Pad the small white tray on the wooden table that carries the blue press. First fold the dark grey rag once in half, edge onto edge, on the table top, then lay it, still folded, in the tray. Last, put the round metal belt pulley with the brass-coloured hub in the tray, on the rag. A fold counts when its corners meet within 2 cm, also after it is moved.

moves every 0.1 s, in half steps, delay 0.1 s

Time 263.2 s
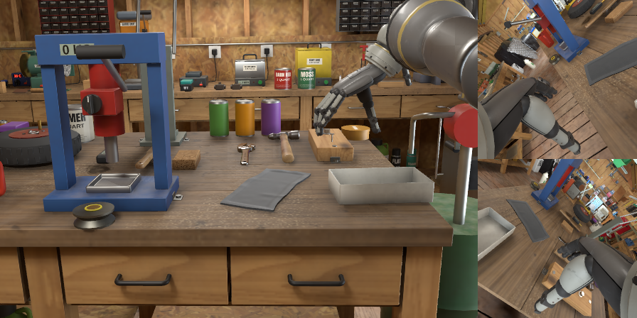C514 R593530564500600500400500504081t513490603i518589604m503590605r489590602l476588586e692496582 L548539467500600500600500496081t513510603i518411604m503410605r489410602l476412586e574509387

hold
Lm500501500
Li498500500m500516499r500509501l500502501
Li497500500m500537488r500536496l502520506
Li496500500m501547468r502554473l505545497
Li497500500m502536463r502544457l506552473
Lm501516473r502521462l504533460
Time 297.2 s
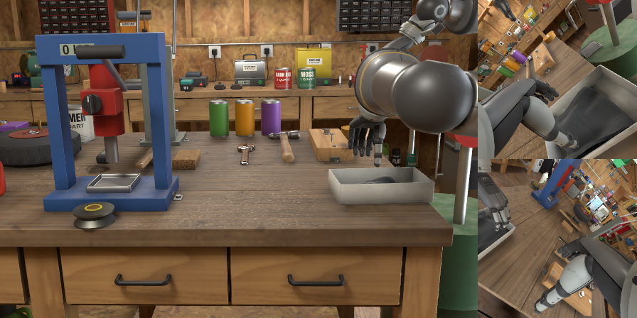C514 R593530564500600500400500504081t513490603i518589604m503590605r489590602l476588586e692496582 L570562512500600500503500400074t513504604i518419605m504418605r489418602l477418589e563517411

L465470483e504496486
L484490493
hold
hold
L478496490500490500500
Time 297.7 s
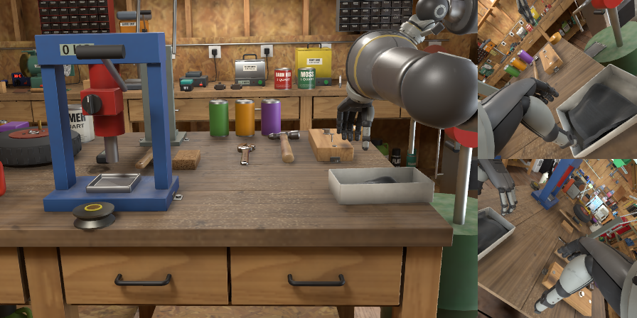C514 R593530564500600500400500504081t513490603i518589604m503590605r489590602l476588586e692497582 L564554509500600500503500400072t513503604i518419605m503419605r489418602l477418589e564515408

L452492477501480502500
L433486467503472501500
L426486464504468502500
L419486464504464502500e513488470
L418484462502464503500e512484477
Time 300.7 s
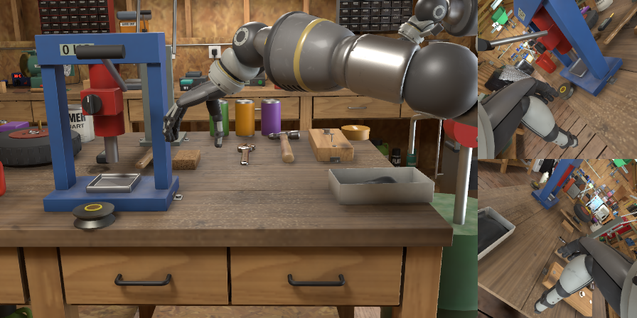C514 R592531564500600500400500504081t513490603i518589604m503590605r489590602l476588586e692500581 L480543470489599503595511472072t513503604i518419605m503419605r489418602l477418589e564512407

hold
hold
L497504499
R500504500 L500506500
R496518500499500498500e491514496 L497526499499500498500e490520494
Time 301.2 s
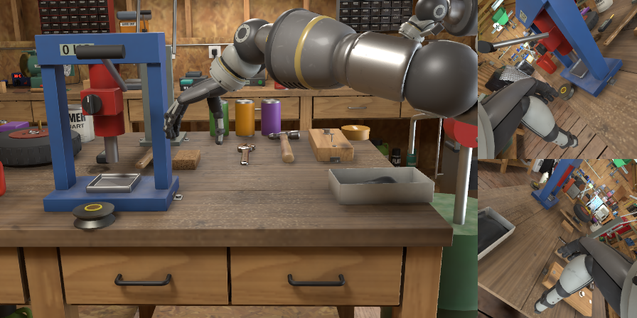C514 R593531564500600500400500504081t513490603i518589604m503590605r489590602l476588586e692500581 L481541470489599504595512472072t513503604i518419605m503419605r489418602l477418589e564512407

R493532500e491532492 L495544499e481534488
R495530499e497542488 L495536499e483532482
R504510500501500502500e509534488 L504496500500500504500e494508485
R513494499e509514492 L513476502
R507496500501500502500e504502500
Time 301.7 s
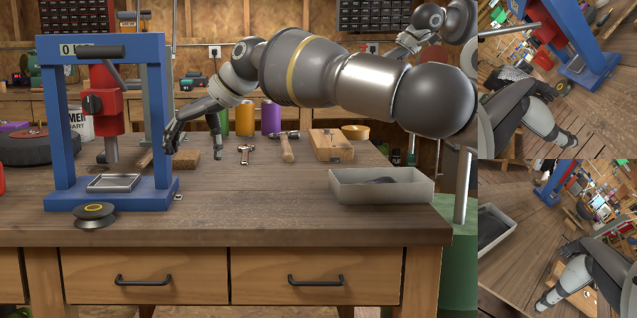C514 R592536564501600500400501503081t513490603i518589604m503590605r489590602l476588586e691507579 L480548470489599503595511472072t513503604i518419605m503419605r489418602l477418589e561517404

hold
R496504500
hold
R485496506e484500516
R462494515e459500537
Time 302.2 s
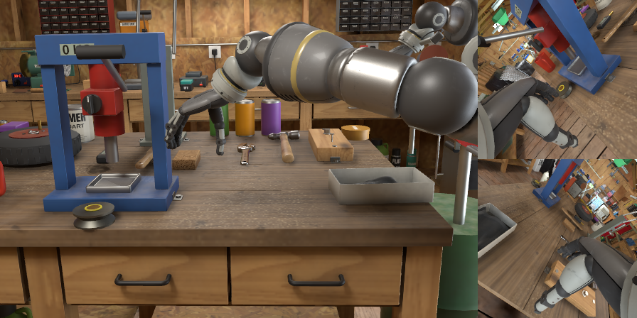C514 R593535564500600500400500503081t513490603i518589604m503590605r489590602l476588586e692507579 L481546470488599503595512472072t513503604i518419605m503419605r489418602l477418589e561517404

R441494525e438492545
R429490529
R423486531
R419486531
R421490532
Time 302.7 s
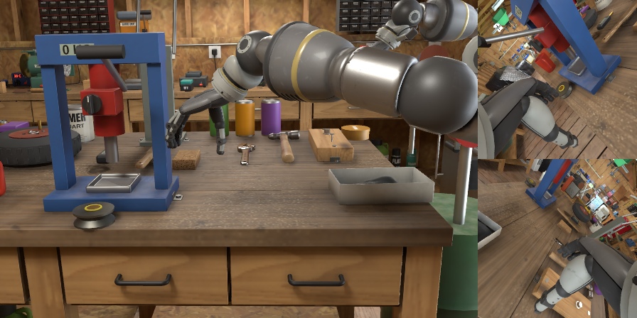C514 R578533570500600500400500503081t513490603i518589604m503590605r489590602l476588586e676504588 L481546470488599503595512472072t513503604i518419605m503419605r489418602l477418589e561516404

R431490528
R455492519
hold
R498500501
hold
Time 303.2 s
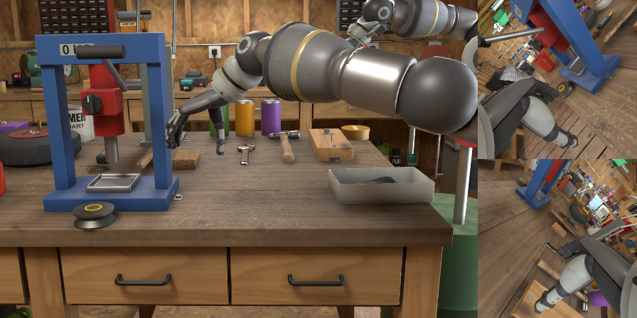C514 R563531576500600500400500503081t513490603i518589604m503590605r489590602l476588586e662501592 L481546470488599503595512472072t513503604i518419605m503419605r489418602l477418589e561516404

hold
hold
R500502500 L500504500
R500504500 L500506500
hold
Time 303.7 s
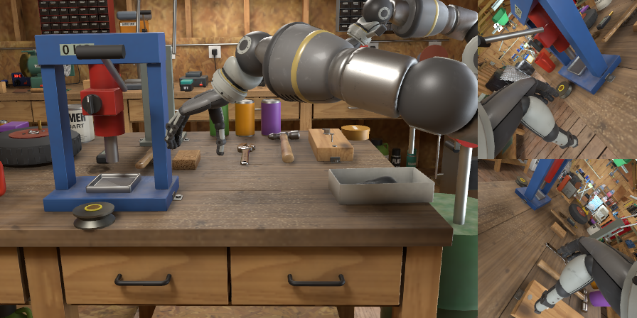C514 R563531576500600500400500504081t513490603i518589604m503590605r489590602l476588586e662501592 L481547470488599503595512472072t513503604i518419605m503419605r489418602l477418589e561517404

R500504500e501502495 Le496506498
hold
R499500498
hold
hold
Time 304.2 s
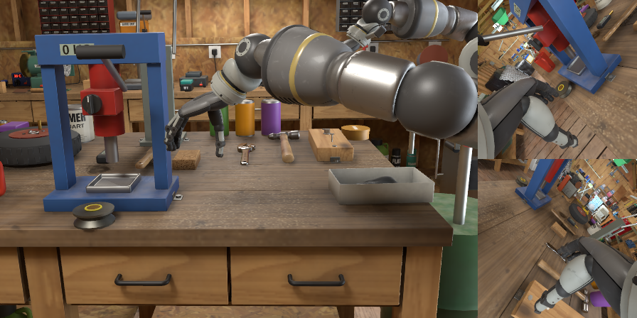C514 R563531576500600500400500503081t513490603i518589604m503590605r489590602l476588586e662501592 L481547470488599503595512472072t513503604i518419605m503419605r489418602l477418589e561518404

hold
Lt500499501i500499500
Lt515493502i501492498m500496500
Lt539469496i502482493m500486499r500491498l499498499
Lt548446481i504469483m500469493r498480494l496491495
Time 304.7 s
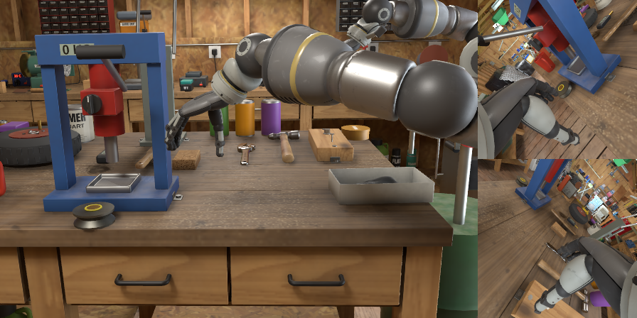C514 R563531576500600500400500503081t513490603i518589604m503590605r489590602l476588586e662501592 L481547470488599503595512472072t521500606i518414604m503416605r489417602l477418589e561518404

Lt531431465i504471480m501463486r497472489l493485490
Lt499436461i503480484m501472485r497472483l491481484
Lt484458473m501483487r498485490l494488489
Lt486480487i500496496m500492492r499492493
Lt493493495r499495495l499498497
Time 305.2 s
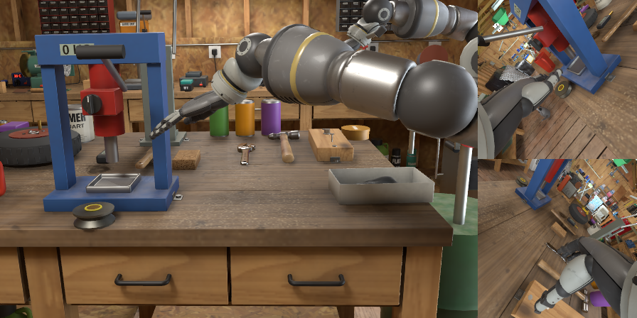C514 R563531576500600500400500503081t513490603i518589604m503590605r489590602l476588586e662501592 L481547470488599503595512472027t553417564i523381583m504374589r486383587l468399575e561518404

L496504500t496498499m500498498l499498498
L478522506498500504500
L459544512496500509500
L442564515495498512500l499498498
R500500500 L431574517494498513500
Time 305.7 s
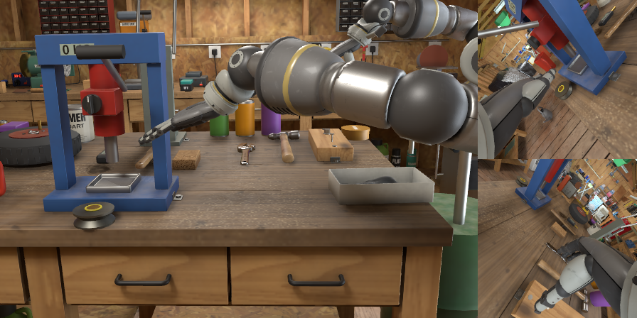C514 R563531576500600500400500503081t513490603i518589604m503590605r489590602l476588586e662501592 L473555472483599501595516472025t547413562i522380582m504371586r485379582l467397572e558523409

L426578520495498515500l500498498e479546563
L428578519495498515500e482548568
L436572516495498512500
L443566512496500509500
L453552511
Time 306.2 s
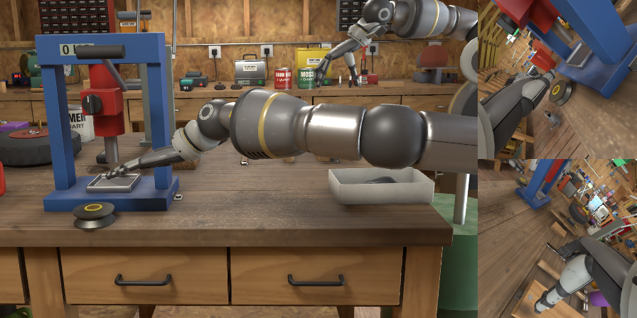C514 R563531576500600500400500503081t513490603i518589604m503590605r489590602l476588586e663501592 L456573476474596496593524473025t547413562i522380582m504371586r485379582l467396571e554533423

L466540506
L483522503
hold
hold
hold
L501518502506500499500
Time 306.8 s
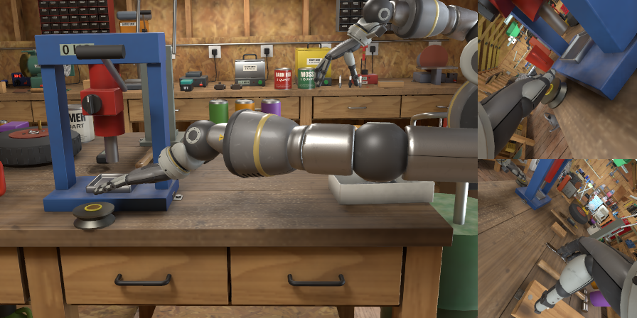C514 R564531576500600500400500503081t513490603i518589604m503590605r489590602l476588586e663501592 L450580477472596496593526472025t547413562i522380582m504371586r485379582l467396571e553542436

L501534502511500496500
L501538502511498496500
L502528503511500498500
L504516502508500498500
L500506500
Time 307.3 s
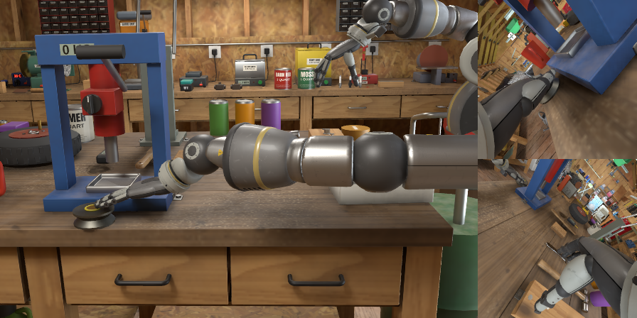C514 R563531576500600500400500503081t513490603i518589604m503590605r489590602l476588586e662501592 L451587478474597503593526475025t547413562i522380582m504370585r485379582l467396571e553546434

L500504500500500500500m500501501
hold
Lm500502502
Lm500503503
L500504500m500504504
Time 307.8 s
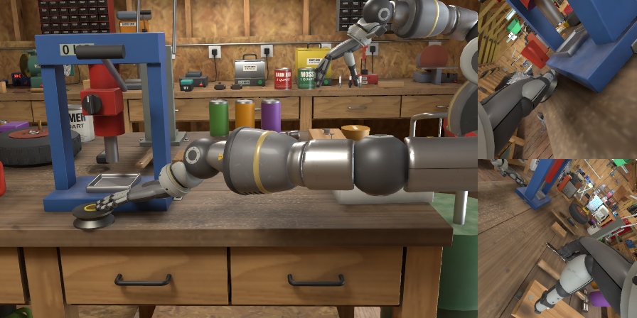C514 R564531576500600500400500503081t513490603i518589604m503590605r489590602l476588586e662501592 L451588478474596505593526475026t547413562i522380582m503369583r485379582l467396571e553547433

L500506500
L500508500m501503504
L500508500m501503504
L504508500
L507508500i501500500m501505506
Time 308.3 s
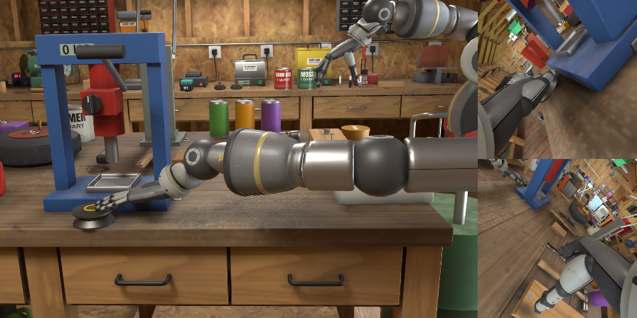C514 R564531576500600500400500503081t513490603i518589604m503590605r489590602l476588586e663501592 L451588478474596505593527475027t547413562i522379581m503369582r485378582l467396571e553547434

L512506500
L517504502m501506507
L521504500i500501501m500506507e498484469
L522504499m500506507
L516504500
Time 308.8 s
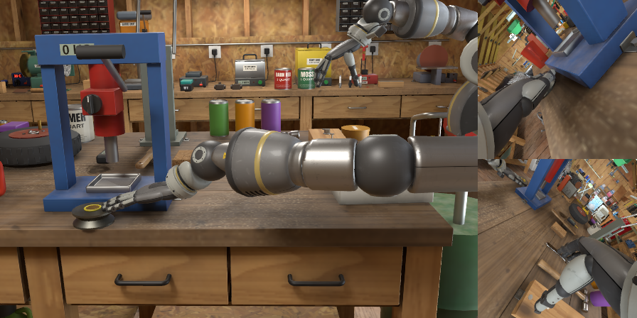C514 R564531576500600500400500503081t513490603i518589604m503590605r489590602l476588586e662501592 L454589478473596505593527475026t547413562i523379581m504370584r485378581l467396571e553545428

Lm500507508
hold
hold
L500490500m501506507
L495480499
L478482499501500502500m500505505
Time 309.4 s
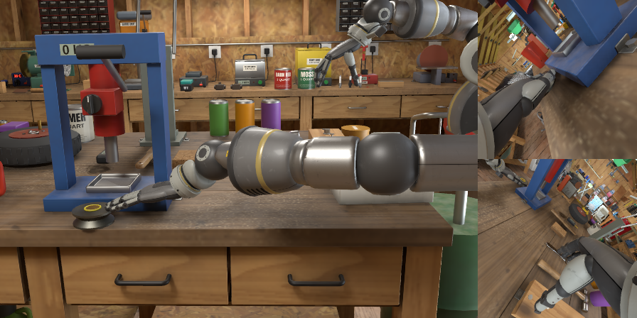C514 R564531576500600500400500503081t513490603i518589604m503590605r489590602l476588586e662501592 L455588478474596505593527475025t547413562i523380581m504371586r485378582l467396571e553543425

L465496499501500506500
L469518499m499498497
L481532499498500501500m500495495
L492538498498500497500
L497538499497500495500m500501501
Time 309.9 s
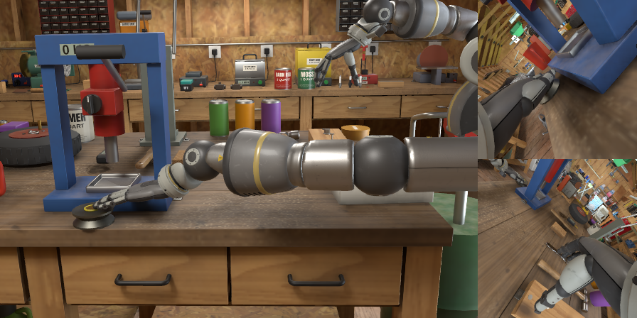C514 R564531576500600500400500503081t513490603i518589604m503590605r489590602l476588586e663501592 L449588478471596505592529475026t547413562i523380581m504370585r485379582l467396571e553547434

L504532500
L509528499m499506507
L513522499m500505507r502503503
L521520500i500505507m500506508r503503504
L523518500i500506508m500508510
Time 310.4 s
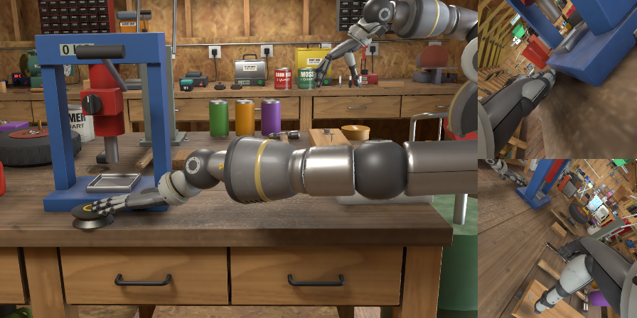C514 R564531576500600500400500503081t513490603i518589604m503590605r489590602l476588586e662501592 L449591478469595505592531475031t547413562i522375575m503364576r483375577l467396571e553549434

L525518499i500506508m501509512r503504506
L519518501i501507509m501510513r502505507
L511518498i501508510m500510512r501506507
Lm500511512r501508510
Li501509510m500511513r501509510
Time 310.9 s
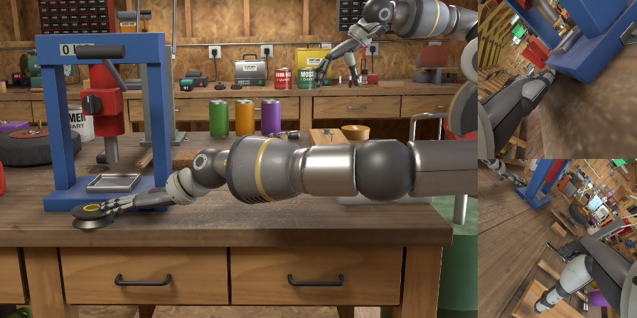C514 R564531576500600500400500503081t513490603i518589604m503590605r489590602l476588586e662501592 L452591478470595505592530475030t547413562i522375576m503366579r486374577l467396571e553547428

L506518499i501509511m500511513e500496504
L505504497i501510510m501511513
L505482497i499508508m501513514r501509510
L505460497i498507506m502514514r500508509
L503442498i498502502
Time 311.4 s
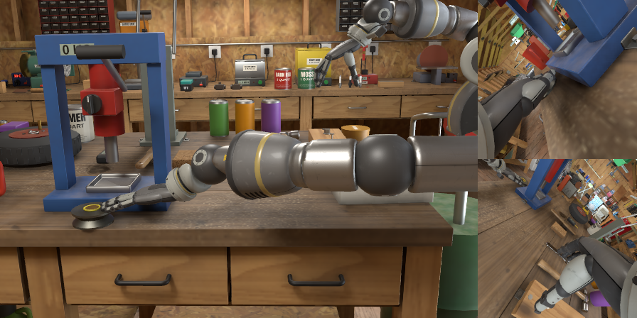C514 R563532576500600500400500503081t513490603i518589604m503590605r489590602l476588586e662501592 L453589478471596504592529475023t547413562i524384586m503371586r486380584l467396571e553545427

L503432501i499495495m501505504r499498498
L503440501i500493493m500493493r500496496
L503468501i500494494m499490490r500495495
L500492500m499492492r500496496
Lm499496496
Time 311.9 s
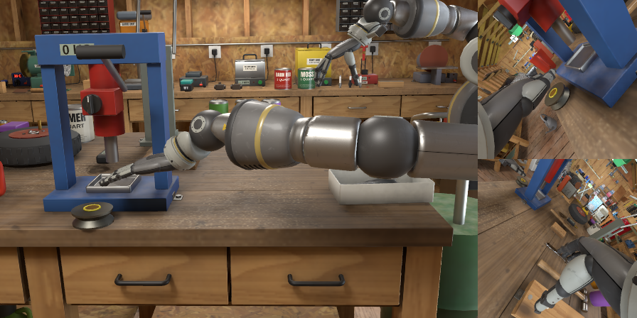C514 R564531576500600500400500503081t513490603i518589604m503590605r489590602l476588586e663501592 L453574478473596504593527475022t547413562i523381583m504376590r486381585l467396571e553538427

Lm500498498r500499498
hold
hold
Lr500501500
Lr500501500
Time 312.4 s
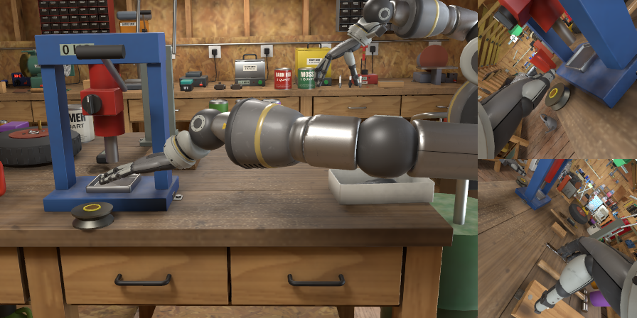C514 R564531576500600500400500503081t513490603i518589604m503590605r489590602l476588586e663501592 L453574478473596504593527475025t547413562i522380581m504371586r486380585l467396571e553538427

L500504500r499497496
Lr499496495
hold
hold
hold
Re493520516
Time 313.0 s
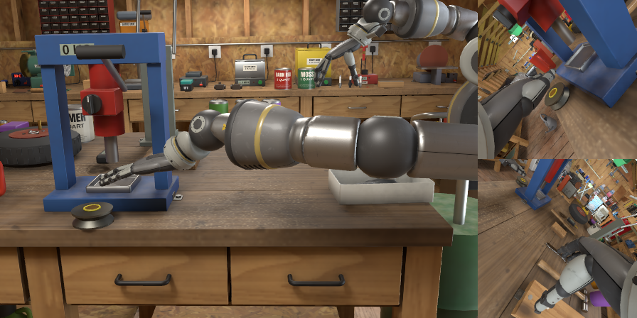C514 R564531576500600500400500503081t513490603i518589604m503590605r489590602l476588586e663501592 L453575478473596504593527475025t547413562i522380581m504371586r485381585l467396571e553538427

Re486540529
Re481548532
Re481542527
hold
hold
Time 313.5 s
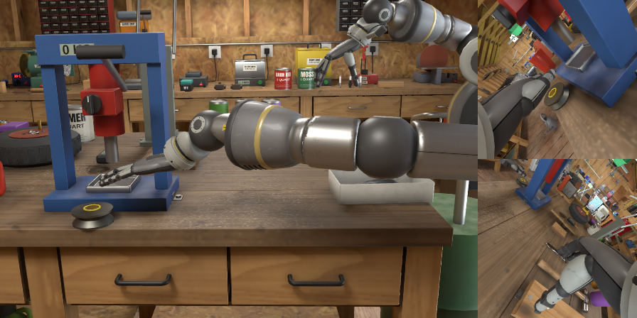C514 R563531576500600500400500503081t513490603i518589604m503590605r489590602l476588586e659510598 L453575478473596504593527475025t547413562i522380581m504371586r485381585l467396571e553538427

hold
hold
Lr500501500
Lr500498497
R500502500 Lr500497496
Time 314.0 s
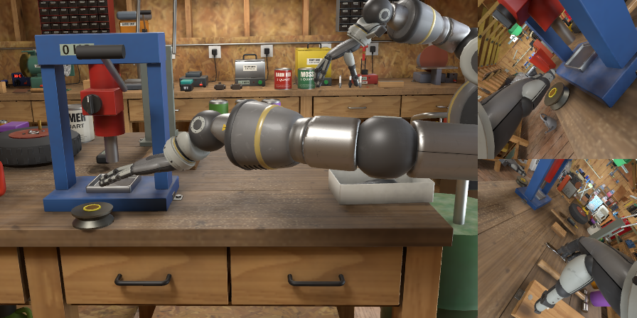C514 R564531576500600500400500503081t513490603i518589604m503590605r489590602l476588586e659510598 L453575478473596504593527475025t547413562i522380581m504371586r485382587l467396571e553538427

R498504501
hold
R500500500
hold
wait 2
L495504496515494498500
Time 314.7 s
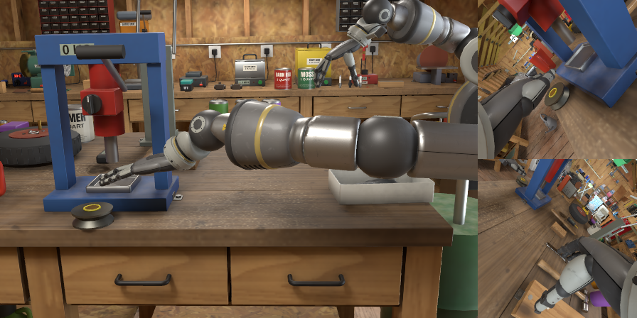C514 R563532576500600500400500503081t513490603i518589604m503590605r489590602l476588586e659510598 L453575478473596504593527475025t547413562i522380581m504371586r486381585l467396571e553538427

L490504494529488497500
L488506491533486497500r500501500
L490504494532486500500r500498497e498508480
L490504494534484499500e498508480
L490504494534484499500
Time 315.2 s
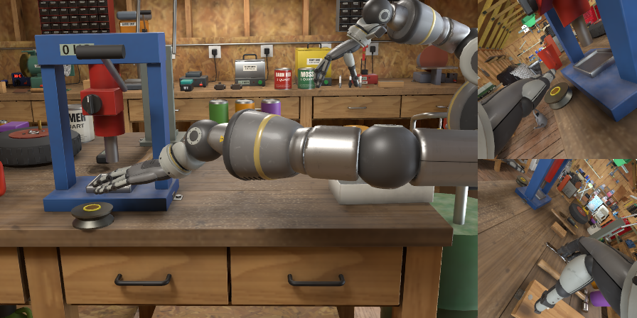C514 R563532576500600500400500503081t513490603i518589604m503590605r489590602l476588586e659511598 L451576477473593525595530492025t547413562i522380581m504371586r486382587l467396571e553541424

L488506495534486499500
L489506493534486499500
L492508493534486499500
L491510496531486498500
L488518495527488498500
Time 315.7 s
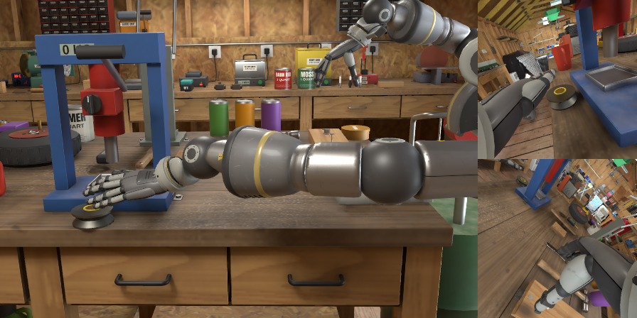C514 R563532576500600500400500503081t513490603i518589604m503590605r489590602l476588586e659511598 L448577476469582549595528514025t547413562i522380581m504371586r486381585l467396571e553545420

L486526496521490500500
L485542497512494500500
L485550502
L491546508
L494530513500500500500
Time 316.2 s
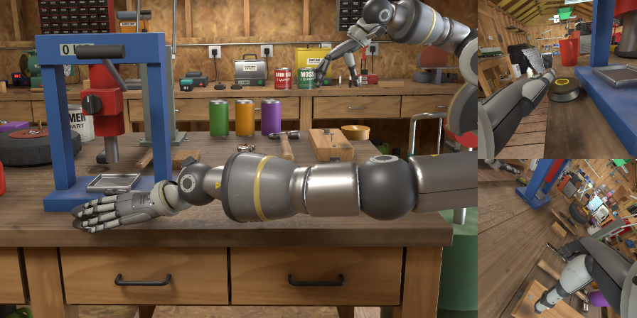C514 R563532576500600500400500503081t513490603i518589604m503590605r489590602l476588586e659511598 L444587476466575557594525523025t547413562i522380581m504371586r486381585l467396571e553554426

L497514523
L500506532
R500502500 L501502534
L503502533
L504502530m502501502
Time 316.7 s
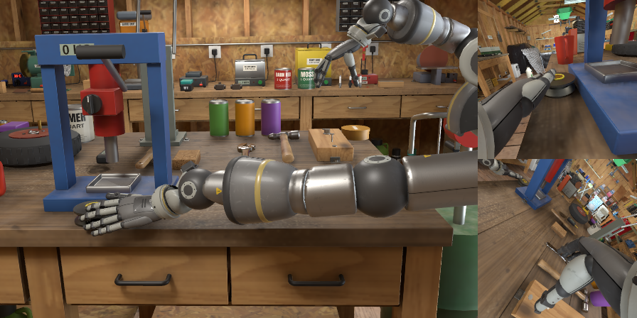C514 R564532576500600500400500503081t513490603i518589604m503590605r489590602l476588586e659511598 L444589483466575557594525524026t547413562i523379580m502370584r486381585l467396571e554555434

L504502530i499502502
L505502525m504503504
hold
L507502517i499502503m508505508r500498497
Lm509506509r500498496
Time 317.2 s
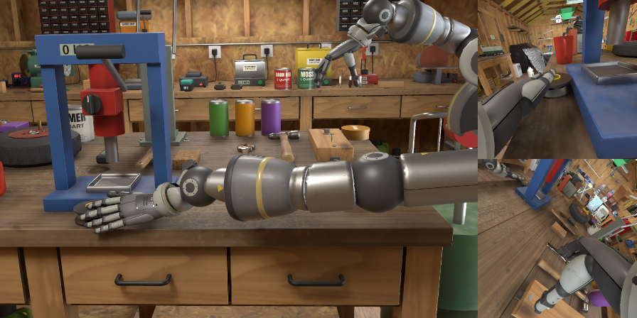C514 R564532576500600500400500503081t513490603i518589604m503590605r489590602l476588586e659511598 L443589485465575556593525526028t547413562i523378580m496367579r485380584l467396571e554555439

L507500517i499503504m510507510r500498496
L512500516m512508511r500498496
L516502516i500502502m513509512r500501500e494490462
L523502517m514510512e493484451
L531502517i500502502m514511513r500501500e496484449
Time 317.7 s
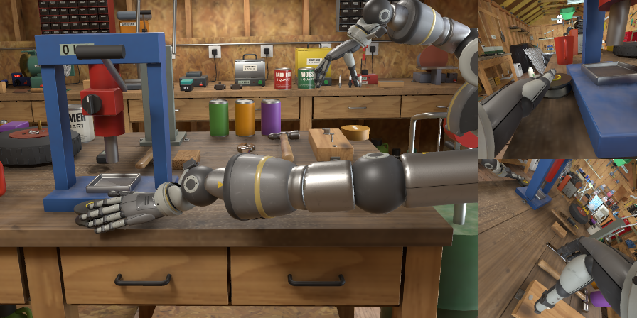C514 R563532576500600500400500503081t513490603i518589604m503590605r489590602l476588586e659511598 L444589485464574556593525526028t547413562i523379581m496367580r485381585l467396571e554554436

L535504517i499503503m514511513r500496495e498486448
L538504517m515512512e500488452
L538504517r500495493e500490456
L538500513m515509508r499497495e502492460
L536502514i497503503m516509508r500501500e503494466
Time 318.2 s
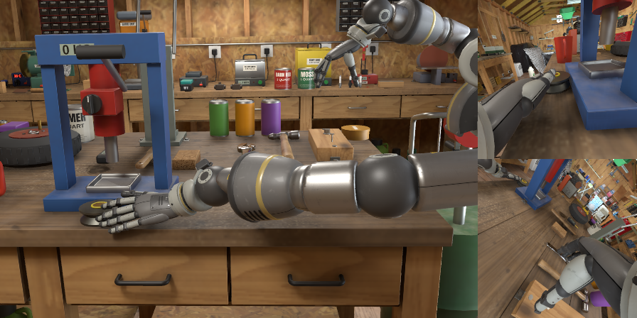C514 R563532576500600500400500503081t513490603i518589604m503590605r489590602l476588586e659511598 L451589485464575556593525527025t547413562i524379581m499373587r486380584l467396571e553551423

L532502512i497503503m516508507r500501500
L528502512i496503503m517508506r500501500
L523500512i496502503m517507505r499497496
Lm518506504r499496495
Li496502503m517505502r498496494
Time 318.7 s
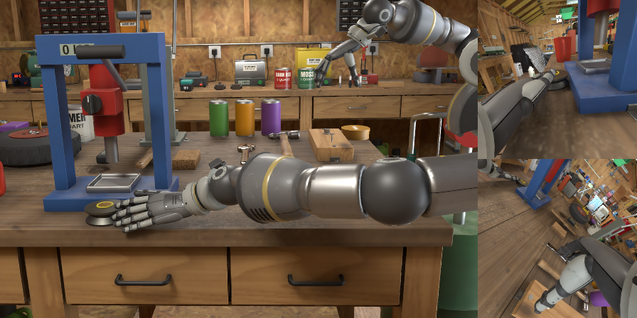C514 R564532576500600500400500503081t513490603i518589604m503590605r489590602l476588586e659511598 L457589485465575556593524526023t547413562i524380581m502376590r486381586l467396571e553551416

Lm517504502r499497496
Li495503503m517505502r500501500
L504502507i495502502m517502500
L501502490r500497497
L496502472i495502503m517501499r499496495
L477502467i494503503r498496494
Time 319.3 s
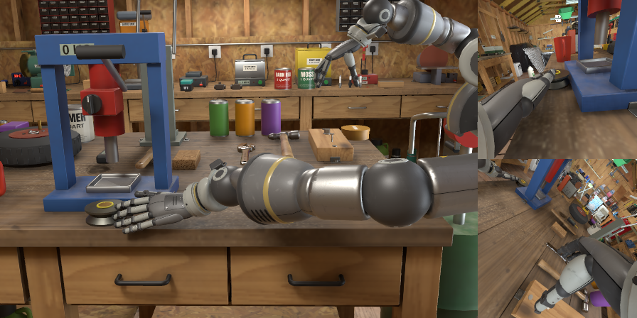C514 R564532576500600500400500503081t513490603i518589604m503590605r489590602l476588586e659511598 L457589483465575556594524525022t547413562i524379581m508378592r486381585l467396571e554551414

L457502474i494503503m512498496r499500499
L448502491i494504504m507497495r500501500
L448500502i495503503m505495494
L457500518m503495495r500497496
L478500538m503494493
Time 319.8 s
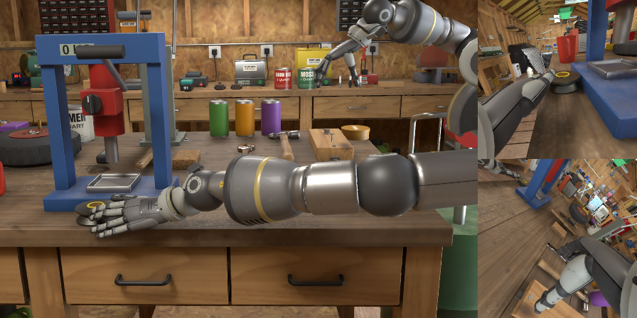C514 R564532576500600500400500503081t513490603i518589604m503590605r489590602l476588586e659511598 L446589479466575557594525524022t547413562i522378580m514378592r486383587l467396571e553551423

L497500548i496505505m503494493
L513498539m506496495
L526500524i498505506m506498496
L536502514i499505506m509499498
L545504513m511500499
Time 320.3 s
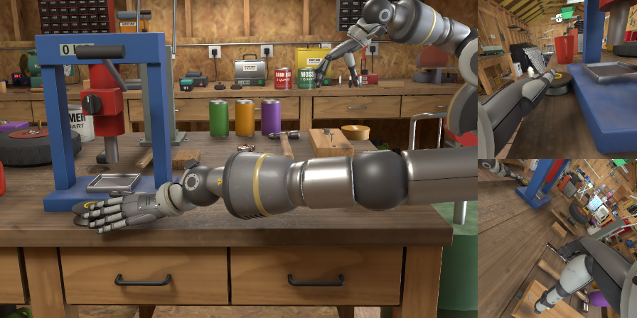C514 R563532576500600500400500504081t513490603i518589604m503590605r489590602l476588586e659511598 L446588484465575557593524526027t547413562i520378580m501368581r486381585l467396571e553552432

L550504510i500506506m512500499e501478437
L552504509i499506506m512501501e504484442
L551504508m513502501e504492447
L549504509i497505505m513502501e505498453
L545504506m512504503e506498458
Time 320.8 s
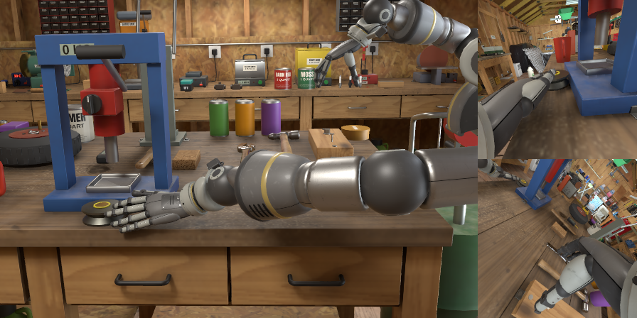C514 R564532576500600500400500503081t513490603i518589604m503590605r489590602l476588586e659511598 L457589485465575557594525525027t547413562i523380582m505366579r486381585l467396571e553548417

L544504505i497504504m508506506e507498464
L536500498i501497497m498503504r499498497
L529498497i502498498r499498496
L521500500i502498498m495499500
L512502500i501497497m493500501r500501500
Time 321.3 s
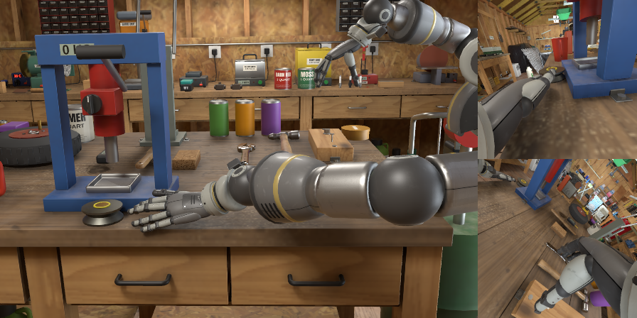C514 R564532576500600500400500503081t513490603i518589604m503590605r489590602l476588586e659511598 L466589485466575557594525524023t547413562i522383584m511371585r486380585l467396571e555548408

L506500499
Lr500498498
Lm498500500r499497496
hold
L496500493500504500500r499497497
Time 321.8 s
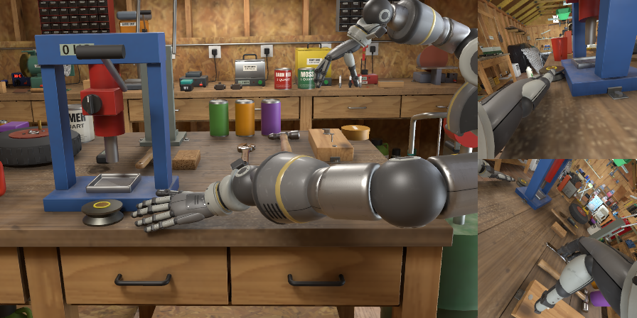C514 R563532576500600500400500503081t513490603i518589604m503590605r489590602l476588586e659511598 L468589485466575557594525523025t547413562i522380582m504371586r486380585l467396571e555548407

L483498475500510500500r499498497
L469498458500514500500r499497497
L460498454500516500500
L454498460502516499500r500500499
L454498476r500501501
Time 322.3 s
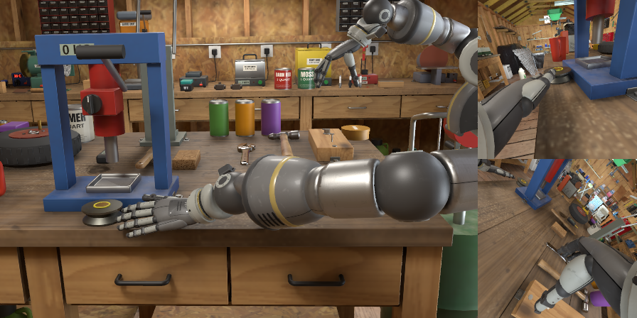C514 R564532576500600500400500503081t513490603i518589604m503590605r489590602l476588586e659511598 L461589477473575560596524513025t547413562i522380582m503371585r485377581l467396571e555546405

L458496492500502500500
L463498500498500501500
L462496501
L462502506
L461502516500500500500
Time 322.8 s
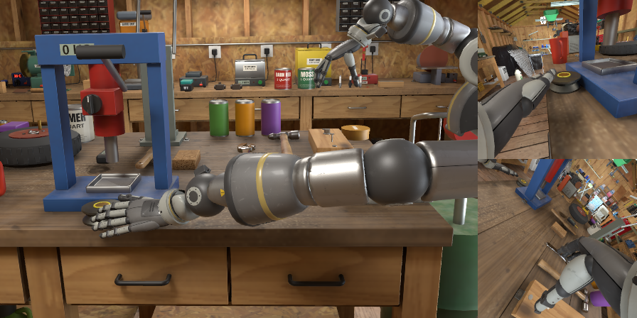C514 R564532576500600500400500503081t513490603i518589604m503590605r489590602l476588586e659511598 L450588475474575561596525511025t547413562i522380582m503371585r485378582l467396571e553545416

L473506525
L490508531500500500500
L500504532
L504504535
L504502530
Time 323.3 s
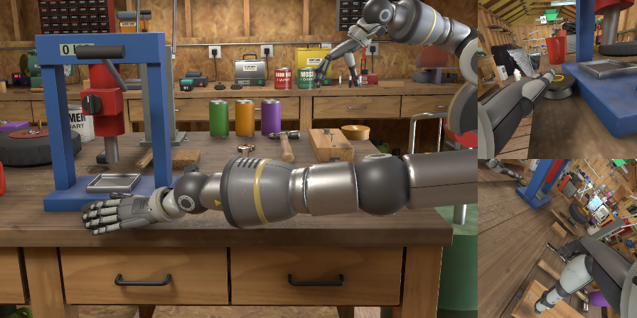C514 R564532576500600500400500503081t513490603i518589604m503590605r489590602l476588586e659511598 L446589482473575561596525512027t547413562i523379580m498369582r485379582l467396571e553554433

L504502523m504501502
Li499502502m507503505
Lm508504507
Lm510505508
L509502516i499502503m511506509
